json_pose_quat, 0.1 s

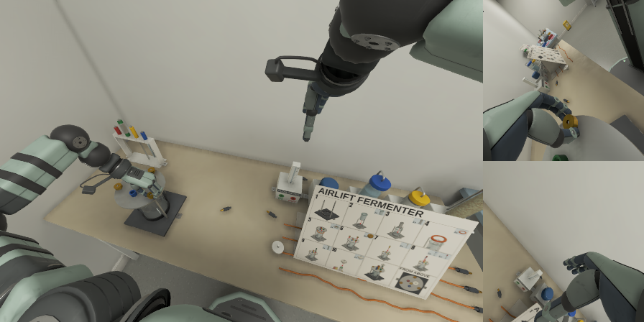R 458 -22 512, 0 0 -100, 100 0 0, 81, tips 13 -10 103, 18 89 104, 3 90 105, -11 90 102. L 356 414 199, 0 0 -100, -21 98 0, 21, tips 13 -21 105, 20 -55 106, 6 -55 105, -9 -35 49. Base. Camera 131 25 717, 65 19 -73, 28 -96 0
{"right": {"position": [0.458, -0.022, 0.512], "rotation": [0.000, -0.707, -0.707, 0.002], "gripper": 0.081, "thumb": [0.013, -0.010, 0.103], "index": [0.018, 0.089, 0.104], "middle": [0.003, 0.090, 0.105], "ring": [-0.011, 0.090, 0.102]}, "left": {"position": [0.356, 0.414, 0.199], "rotation": [0.000, 0.107, -0.994, 0.002], "gripper": 0.021, "thumb": [0.013, -0.021, 0.105], "index": [0.020, -0.055, 0.106], "middle": [0.006, -0.055, 0.105], "ring": [-0.009, -0.035, 0.049]}, "base": [0.000, 0.000, 0.000]}

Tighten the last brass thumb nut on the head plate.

{"right": {"position": [0.457, -0.022, 0.513]}, "left": {"position": [0.355, 0.414, 0.198], "rotation": [-0.002, 0.083, -0.997, 0.003], "gripper": 0.020, "thumb": [0.013, -0.023, 0.105], "index": [0.020, -0.056, 0.106], "middle": [0.005, -0.055, 0.105], "ring": [-0.008, -0.035, 0.048]}}
